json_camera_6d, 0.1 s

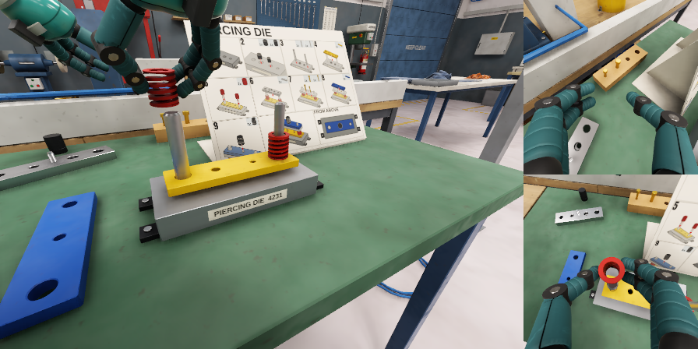R -116 -108 252, -47 42 78, 72 -32 61, 27, tips 0 -22 145, 12 21 147, -12 22 146. L -292 -202 423, 24 24 94, 95 15 -28, 44, tips 0 31 145, 12 -30 147, -12 -30 147. Base. Head 5 28. Camera 1047, 0 -88 -47
{"right": {"position": [-0.116, -0.108, 0.252], "rotation": [-0.504, -0.850, 0.153, 0.724, -0.320, 0.611], "gripper": 0.027, "thumb": [0.000, -0.022, 0.145], "index": [0.012, 0.021, 0.147], "middle": [-0.012, 0.022, 0.146]}, "left": {"position": [-0.292, -0.202, 0.423], "rotation": [0.211, -0.959, 0.189, 0.946, 0.153, -0.285], "gripper": 0.044, "thumb": [0.000, 0.031, 0.145], "index": [0.012, -0.030, 0.147], "middle": [-0.012, -0.030, 0.147]}, "base": [0.000, 0.000, 0.000], "head": [0.094, 0.484]}

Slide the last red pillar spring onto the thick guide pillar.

{"right": {"position": [-0.113, -0.106, 0.250], "rotation": [-0.515, -0.838, 0.179, 0.724, -0.315, 0.613], "gripper": 0.012, "thumb": [0.000, -0.011, 0.142], "index": [0.012, 0.014, 0.144], "middle": [-0.012, 0.014, 0.144]}, "left": {"position": [-0.292, -0.202, 0.422], "rotation": [0.212, -0.959, 0.189, 0.946, 0.153, -0.285], "gripper": 0.044, "thumb": [0.000, 0.031, 0.145], "index": [0.012, -0.030, 0.147], "middle": [-0.012, -0.030, 0.147]}, "base": [0.000, 0.000, 0.000], "head": [0.094, 0.484]}
